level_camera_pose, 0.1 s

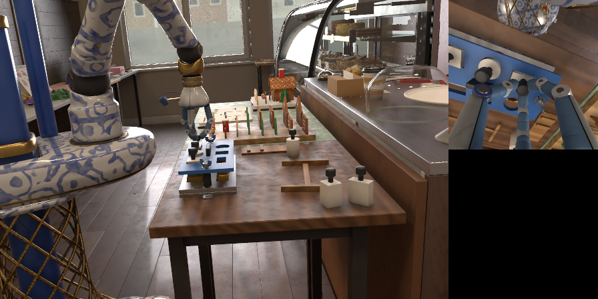R -106 298 1221, -1 100 -2, 18 2 98, 16, tips 0 -17 146, 14 8 146, -14 8 146. Base. Camera 411, -2 27 96, 100 7 0
R473575555499600498518502598016t500500500i500500500m500500500 B500500500

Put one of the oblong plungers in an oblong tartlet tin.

R474575555499600498518502598002t500510496i489492494m510493495
